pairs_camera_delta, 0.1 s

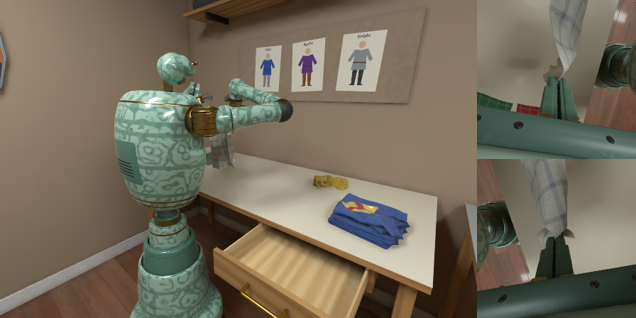R -32 -165 1208, -13 86 49, 68 -28 68, 1. L -187 -205 1337, 33 94 11, -63 30 -72, 2. Base. Camera 1320, -1 -96 -29

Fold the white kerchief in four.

R: rotation rx=+0.0 ry=+0.0 rz=+0.0 grip=-1 | L: grip=-2 | base forward=+0 left=+0 turn_left=+0.0
